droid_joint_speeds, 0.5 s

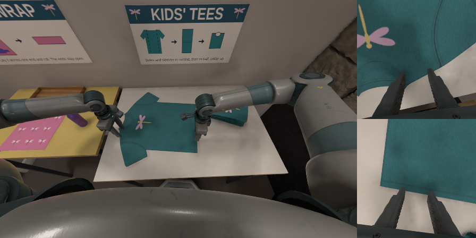R joints 79 28 -105 124 -110 79 7, 434 -83 53, 0 0 -100, 100 3 0, 46. L joints 71 68 -96 125 70 -75 -31, 438 365 43, 0 0 -100, -100 1 0, 46. Torso joints 755. Base. Head 3 56. Camera 126 5 668, 56 3 -83, 5 -100 0

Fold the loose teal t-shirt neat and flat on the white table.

[-0.04, -0.02, -0.01, -0.02, -0.04, 0.00, 0.05, 0.64, -0.02, -0.01, 0.00, -0.01, -0.02, 0.01, 0.00, 0.64, 0.000, 0.000, 0.000, 0.000, 0.00, 0.00]
